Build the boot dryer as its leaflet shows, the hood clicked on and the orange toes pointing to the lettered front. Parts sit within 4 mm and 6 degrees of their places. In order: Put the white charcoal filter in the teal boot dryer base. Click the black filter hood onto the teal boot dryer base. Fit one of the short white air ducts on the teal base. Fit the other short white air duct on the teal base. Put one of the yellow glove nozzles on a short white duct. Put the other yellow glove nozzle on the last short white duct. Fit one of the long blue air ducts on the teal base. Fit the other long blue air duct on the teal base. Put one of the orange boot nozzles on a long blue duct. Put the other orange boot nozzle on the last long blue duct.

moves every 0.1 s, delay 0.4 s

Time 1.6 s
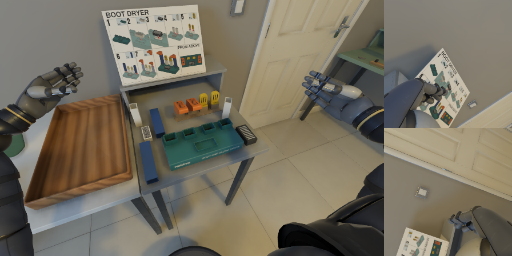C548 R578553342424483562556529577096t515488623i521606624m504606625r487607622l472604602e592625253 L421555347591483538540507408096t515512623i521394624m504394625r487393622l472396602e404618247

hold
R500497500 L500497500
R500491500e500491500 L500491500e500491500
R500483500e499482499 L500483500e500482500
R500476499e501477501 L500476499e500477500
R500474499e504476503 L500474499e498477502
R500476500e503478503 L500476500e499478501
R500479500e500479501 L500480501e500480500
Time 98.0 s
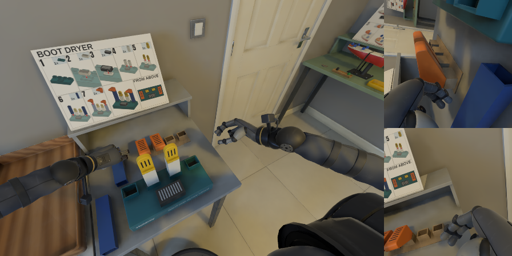C548 R527613343419558496495500600028t515525625i524568626m506568625r490540566l478539560e628579269 L419646342471576558411500455063t514492624i523414626m506414625r490460566l478461560e371576244

L498515502
L498512502
L499510502
L499508503
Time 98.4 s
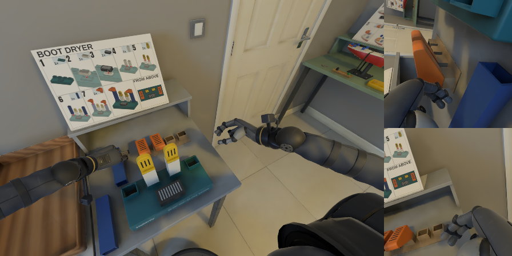C548 R527613344419558496495500600028t515525625i524568626m506568625r490540566l478539560e628579269 L418648342471576558411500455063t514492624i523414626m506414625r490460566l478461560e371577244

L499506502
L499505501
L500504501
hold
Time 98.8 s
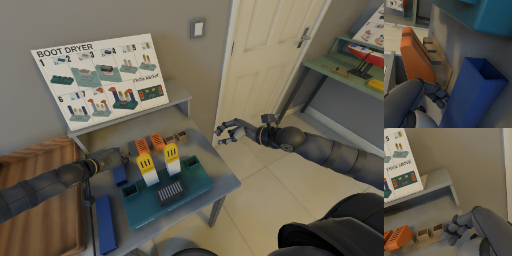C548 R527613344419558496495500600028t515525625i524568626m506568625r490540566l478539560e628579269 L418653343472577558411501455063t514492624i523414626m506414625r490460566l478461560e373579245

L499501500
hold
hold
hold
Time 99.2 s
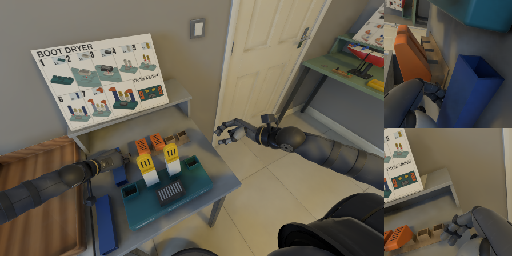C548 R527613344419558496495500600028t515525625i524568626m506568625r490540566l478539560e628579269 L417655344472577558411501455063t514492624i523414626m506414625r490460566l478461560e373581246

Lt503483500i498513500m498511500
Lt503482500
Lm498510500
Lt501492500
Lt501488499i499506499m500506499
Li498508498m500508498
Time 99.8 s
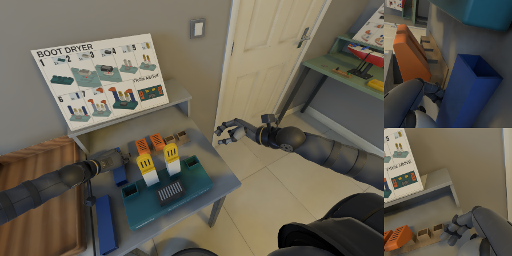C548 R527613344419558496495500600028t515525625i524568626m506568625r490540566l478539560e628579269 L417655344472577558411501455056t515488625i523417626m506416626r490460566l478461560e373581246

Li498510498m501510497
Li499511498m501511497
Li500512498m501512497
Li501512498
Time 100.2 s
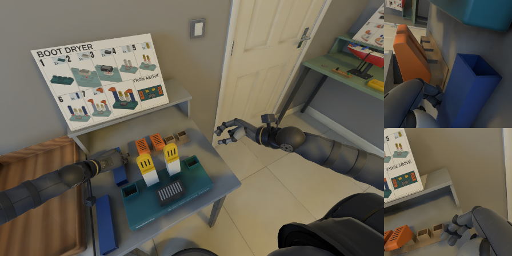C548 R527613344419558496495500600028t515525625i524568626m506568625r490540566l478539560e628579269 L417655344472577558411501455040t517479625i521424626m504424626r490460566l478461560e373581246

hold
hold
L500492499
L501482498
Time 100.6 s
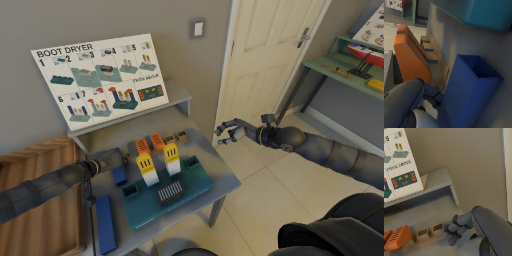C548 R527613344419558496495500600028t515525625i524568626m506568625r490540566l478539560e628579269 L417655344472577558411501455039t517481626i520427625m504427625r490460566l478461560e373581246

L502470492500501500500
L504462485499502502500
L507462479496507508500
L508467476493513514500
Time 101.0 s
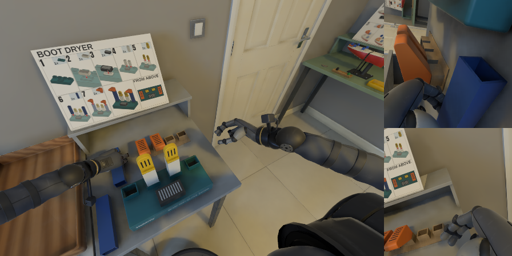C548 R527613343419558496495500600028t515525625i524568626m506568625r490540566l478539560e628579269 L417654344471577557411500455039t518482626i521428625m504429625r490460566l478461560e373580246

L507475478491516517500
L507482482490518519500
L508486484490519519500
L507488485490518519500
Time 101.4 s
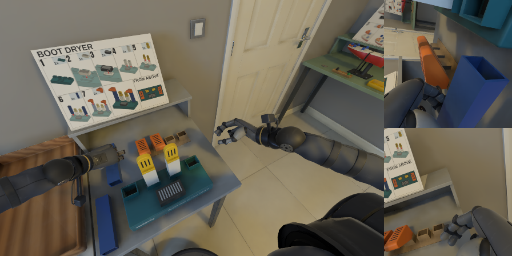C548 R527613344419558496495500600028t515525625i524568626m506568625r490540566l478539560e628579270 L419640338470576557409495460039t518483626i521428625m504429625r490460566l478461560e369569243

L507489485490518520500
L508489485490519520500
L508490486490519520500e514475522
L509491486490518520500
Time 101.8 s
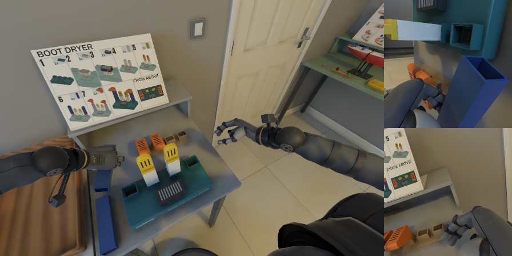C548 R527613343419558496495500600028t515525625i524568626m506568625r490540566l478539560e628579269 L421631329464575556407466486039t518483626i521428625m504429625r490460566l478461560e369554247

L509491486490518520500
L509491486490518520500
L509493487490518520500
L510494487490518520500
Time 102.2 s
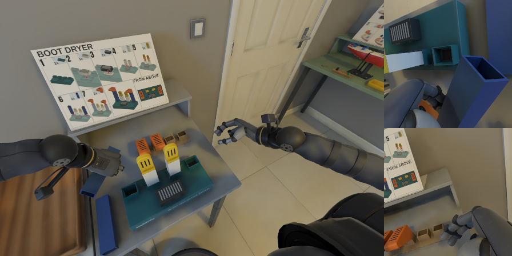C548 R527612344419558496495500600028t515525625i524568626m506568625r490540566l478539560e628578269 L424626323459571557421441517039t518483626i521428625m504429625r490460566l478461560e373544255

L510494488490518520500
L510494489491518520500
L510495489491518519500e534486526
L510495489490518519500
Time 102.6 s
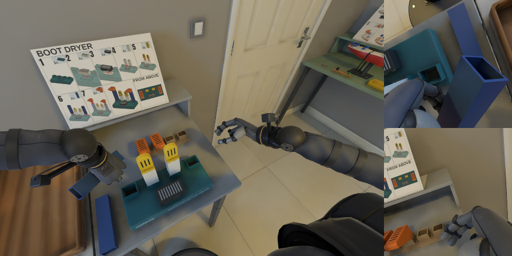C548 R527612344419558496495500600028t515525625i524568626m506568625r490540566l478539560e628578269 L428622317454566559450425545039t518483626i521428625m504429625r490460566l478461560e382535265

L510496490490518520500
L510497490491517520500e532503522
L510496491491517519500e522517519
L510497492491518519500e515528517
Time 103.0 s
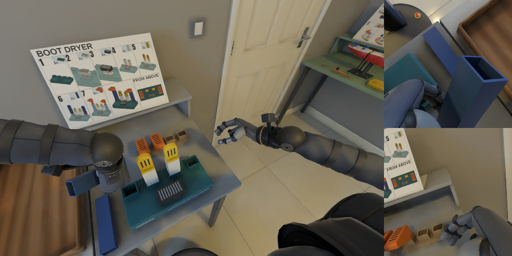C548 R527613343419558496495500600028t515525625i524568626m506568625r490540566l478539560e628578269 L432620312452560564489424564039t518483626i521428625m504429625r490460566l478461560e394529276

L509498493491518519500e519526516
L509499493491518520500e528514516
L510499494491518520500
L510499494491518520500
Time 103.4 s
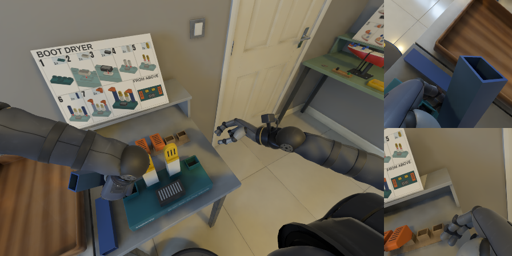C548 R527613343419558496495500600028t515525625i524568626m506568625r490540566l478539560e628579269 L436618308453556568528436572039t518483626i521428625m504429625r490460566l478461560e407531285

L509500495491518519500e527513511
L508502496491517518500e518526508
L506504496492515517500e516522507
L506506497494513514500e523510506
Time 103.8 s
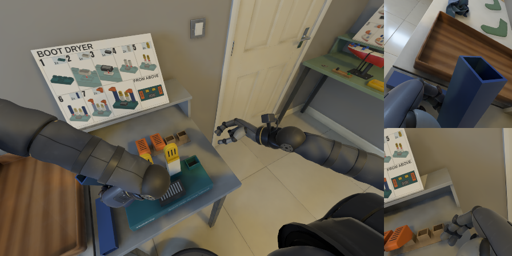C548 R527613343419558496495500600028t515525625i524568626m506568625r490540566l478539560e628578269 L441617305457552574564460566039t518483626i521428625m504429625r490460566l478461560e419538292

L506508498496509510500
L505510499497505506500
L502507499
hold
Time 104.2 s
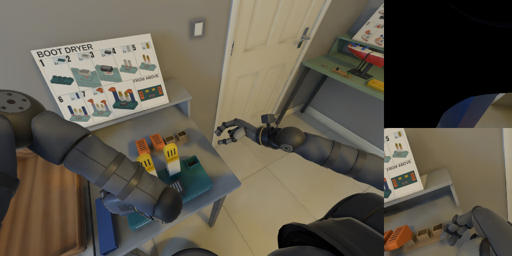C548 R527613343419558496495500600028t515525625i524568626m506568625r490540566l478539560e628579269 L444618303462551577586489550039t518483626i521429625m504429625r490460566l478461560e428546296

hold
hold
L499501499500501500500
L498504499501502501500
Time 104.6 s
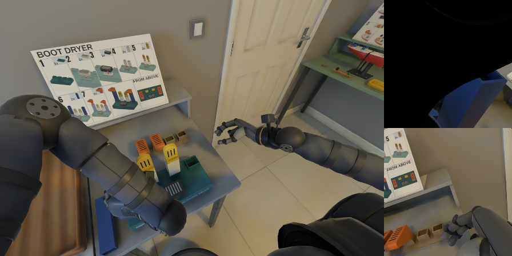C548 R527613344419558496495500600028t515525625i524568626m506568625r490540566l478539560e628579269 L446622303464551578591500542039t518483626i521429625m504429625r490460566l478461560e435548297

L498506499
L499505500
L500504500
L501502499
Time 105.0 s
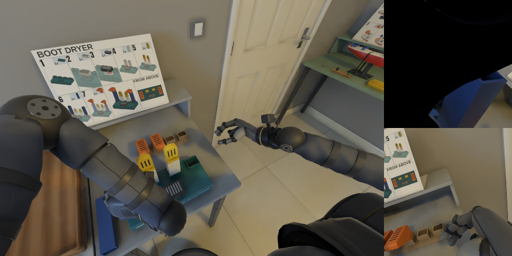C548 R527613343419558496495500600028t515525625i524568626m506568625r490540566l478539560e628579269 L446622303465551578591500541039t518483626i521429625m504429625r490460566l478461560e435548297

L501500497
L501500496499500499500
L500501499496500497500e489499499
L498501504493500496500e480500497
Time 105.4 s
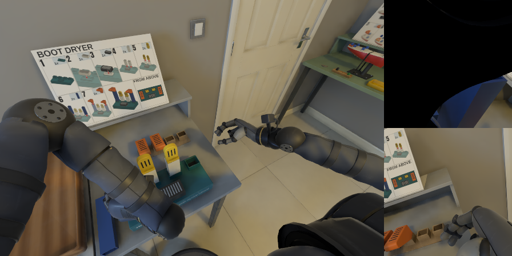C548 R527613343419558496495500600028t515525625i524568626m506568625r490540566l478539560e628579269 L446624303465550579592500540039t518483626i521429625m504429625r490460566l478461560e436550297

L496503507491500496500e474501496
L496505508491501496500e475504495
L497507505494500497500e484504497
Re500501500 L498509503497500498500e493506498
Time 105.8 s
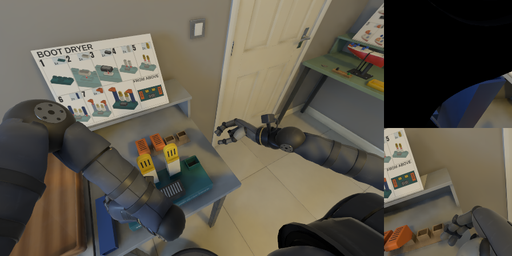C548 R527613344419558496495500600028t515525625i524568626m506568625r490540566l478539560e628579269 L446625302466553578592499540039t518483626i521429625m504429625r490460566l478461560e434551297

L499509501e496507500
L500507500e497510499
L500503500e498508499
hold
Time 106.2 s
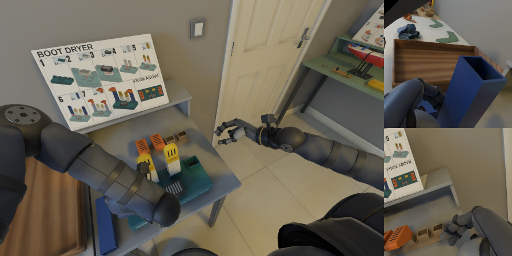C548 R527613343419558496495501600028t515525625i524568626m506568625r490540566l478539560e628579269 L445628305469564571592499540039t518483626i521429625m504429625r490460566l478461560e425552295

hold
hold
Lt500488498i500498500m500498500
Lt500496500i500499500m500499500
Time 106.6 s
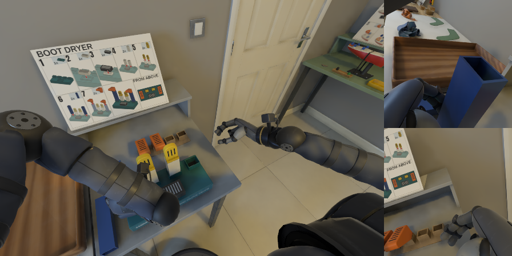C548 R527613343419558496495500600028t515525625i524568626m506568625r490540566l478539560e628578269 L445630305470564570592499540039t518483626i521429625m504429625r490460566l478461560e424555295

Lt500501500
Lt499504500i500501500m500500499
Lt500504500i500499500m500498500
Lt500504499i500496500m500496500
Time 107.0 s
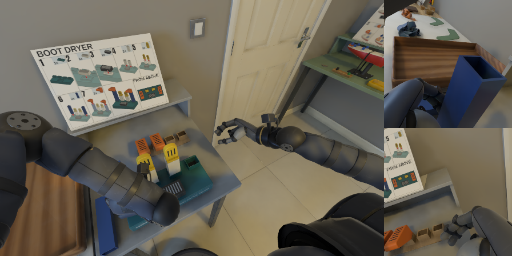C548 R527613343419558496495500600028t515525625i524568626m506568625r490540566l478539560e628578269 L445630305470564570592499540040t518482626i521426625m504427625r490460566l478461560e423555295

Lt499509498i501488500m501489500
Lt498506498i502492500m501492500
Lt498502499m501495500
Lm501499500
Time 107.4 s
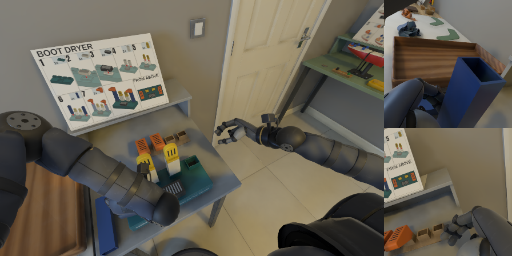C548 R527613344419558496495500600028t515525625i524568626m506568625r490540566l478539560e628578269 L445630305470564570592499540045t518486626i521426625m504426625r490460566l478461560e424555295

Re499499499 Lt499498500i501500500e501500500
hold
R500501500e499495499 L500501500e502498500
Re498493499 Le503497500
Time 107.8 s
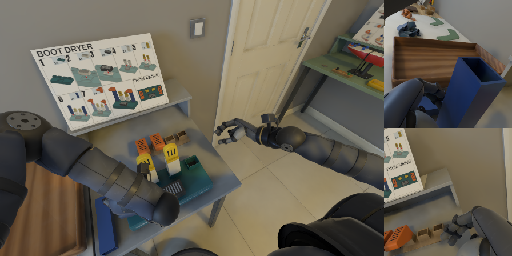C548 R527613344419558496495500600028t515525625i524568626m506568625r490540566l478539560e628578269 L445630305470564570592499540060t516492624i523417625m505417625r490460566l478461560e424555295

Re498492499 Le504496500
Re497493498 Le504496500
Re497492498 Le505495500
Re496491498 Le505494500
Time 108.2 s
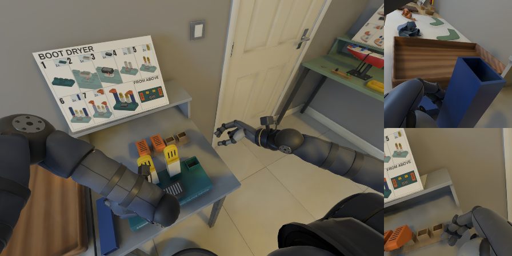C548 R527616344419558496495501600028t515525625i524568626m506568625r490540566l478539560e628581269 L445633305470564570592499540058t516490624i524417625m506417625r490460566l478461560e424558295

Re496490498 Le505495499
Re496488499 Le505494499
Re496489499 Le505494498
Re496490499 Le504495498
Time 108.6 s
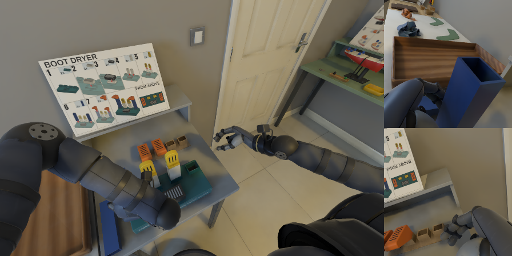C548 R527623344419558496495500600028t515525625i524568626m506568625r490540566l478539560e627584269 L445641305470564570592499540058t516490624i524417625m506417625r490460566l478461560e426563295

Re496490500 Le504495498
R500499500e497490500 Le504495498
Re497491500 Le503495498
L500499500
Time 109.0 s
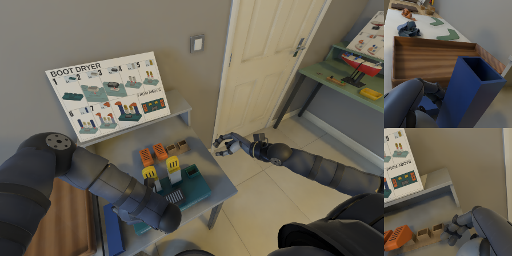C548 R527633343419558496495500600028t515525625i524568626m506568625r490540566l478539560e625589268 L445650305470564571592499540058t516490624i524417625m506417625r490460566l478461560e428570294

Re499496500 Le501497499
L500499499
hold
hold
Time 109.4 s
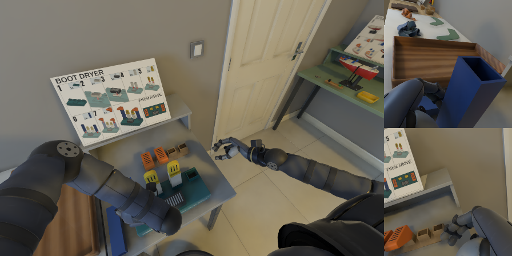C548 R527639343419558496495500600028t515525625i524568626m506568625r490540566l478539560e623591268 L445657305470564571592499540058t516490624i524417625m506417625r490460566l478461560e430575294

hold
hold
L502494494t499502500i500497500m500497500e495503498
L505489487e489508495
L505490480496499498500t500502500e485511493
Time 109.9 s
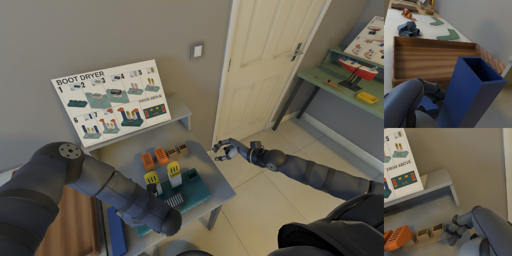C548 R527640344419558496495500600028t515525625i524568626m506568625r490540566l478539560e623591268 L445658305470564570592499540058t516490624i524417625m506417625r490460566l478461560e430575293

L502494473492498497500t500501500e485508494
L493505466489498495500e480509491
L485516462487497494500e474514486
L480523458488497495500e475517484
